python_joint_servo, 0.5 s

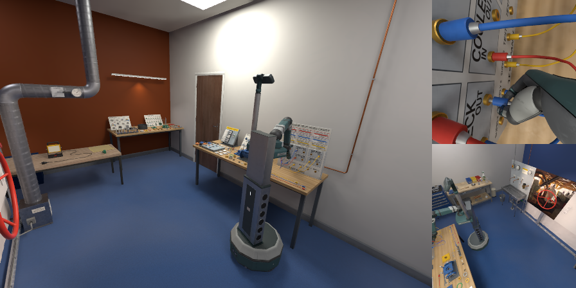R joints -26 66 93 -16 136, 640 295 953, 56 73 -38, 15 -54 -83, 0, tips 11 44 121, 17 51 123, 7 45 62. Torso joints 855. Base. Camera -1212 -1176 1711, 46 84 -28, 88 -47 5
arm.servo_j([-0.452, 1.157, 1.630, -0.285, 2.380])
arm.gripper.move(0.000)
arm.move_thumb(0.011, 0.044, 0.121)
arm.move_index(0.017, 0.051, 0.123)
arm.move_middle(0.007, 0.045, 0.062)
torso.move(0.855)
base.move(0.000, 0.000, 0.000)

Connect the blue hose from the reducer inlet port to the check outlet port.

arm.servo_j([-0.457, 1.174, 1.633, -0.353, 2.441])
arm.move_thumb(0.019, 0.065, 0.111)
arm.move_index(0.022, 0.029, 0.111)
arm.move_middle(0.007, 0.045, 0.063)
